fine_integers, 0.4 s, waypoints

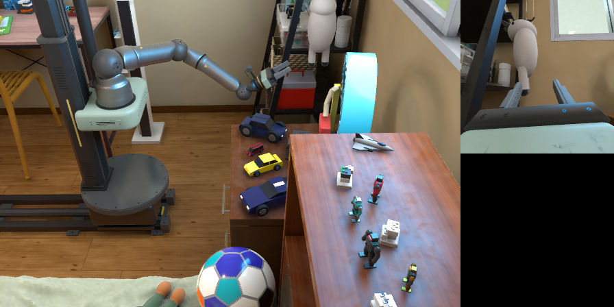R 767 159 260, 85 2 52, -2 -100 8, 64. Camera 543 -1525 1065, -2 80 -60, 100 0 -3
76708,15897,26018,15021,873,26947,6426

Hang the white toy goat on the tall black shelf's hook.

done
